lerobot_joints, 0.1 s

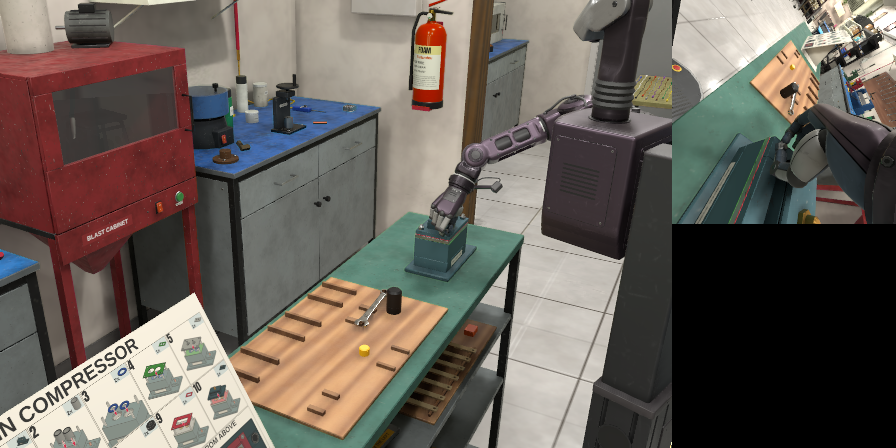R joints 85 48 -110 99 116 -39 -73, 463 -108 111, 18 3 -98, -19 98 -1, 3, tips 15 27 90, 16 49 91, 6 37 60, -8 34 53, -18 33 48. Torso joints 775. Base. Camera -451 1106 775, 67 -63 -39, -68 -73 0
{"j1.pos": 84.9, "j2.pos": 48.4, "j3.pos": -110.4, "j4.pos": 98.6, "j5.pos": 115.9, "j6.pos": -39.3, "j7.pos": -73.0, "grip.pos": 4, "thumb_x.pos": 14.8, "thumb_y.pos": 27.3, "thumb_z.pos": 90.0, "index_x.pos": 15.7, "index_y.pos": 49.0, "index_z.pos": 90.9, "middle_x.pos": 5.7, "middle_y.pos": 36.5, "middle_z.pos": 59.7, "ring_x.pos": -8.1, "ring_y.pos": 33.8, "ring_z.pos": 53.1, "little_x.pos": -18.2, "little_y.pos": 33.5, "little_z.pos": 47.8, "t1.pos": 775.0, "forward.pos": 0.0, "left.pos": 0.0, "turn_left.pos": 0.0}

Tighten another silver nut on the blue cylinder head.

{"j1.pos": 86.6, "j2.pos": 49.2, "j3.pos": -113.1, "j4.pos": 101.4, "j5.pos": 111.1, "j6.pos": -34.3, "j7.pos": -63.7, "grip.pos": 1, "thumb_x.pos": 15.8, "thumb_y.pos": 33.9, "thumb_z.pos": 87.4, "index_x.pos": 16.7, "index_y.pos": 42.6, "index_z.pos": 88.5, "middle_x.pos": 5.7, "middle_y.pos": 36.5, "middle_z.pos": 57.9, "ring_x.pos": -8.1, "ring_y.pos": 34.3, "ring_z.pos": 52.0, "little_x.pos": -18.1, "little_y.pos": 33.6, "little_z.pos": 47.6, "t1.pos": 775.0, "forward.pos": -0.1, "left.pos": 0.1, "turn_left.pos": 0.0}
